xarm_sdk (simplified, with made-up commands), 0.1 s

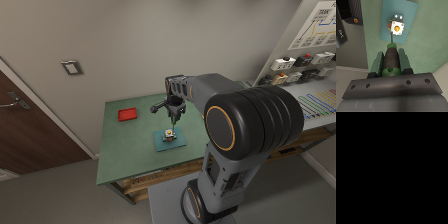R 412 9 234, 0 0 -100, 93 36 0, 31. Base. Head -15 47. Camera 17 146 714, 66 -18 -73, -26 -97 0
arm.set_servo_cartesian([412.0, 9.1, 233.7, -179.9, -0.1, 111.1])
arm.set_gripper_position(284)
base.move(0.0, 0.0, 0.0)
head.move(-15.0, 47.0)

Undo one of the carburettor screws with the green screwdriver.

arm.set_servo_cartesian([412.0, 9.1, 236.6, -179.9, -0.1, 115.6])
arm.set_gripper_position(210)
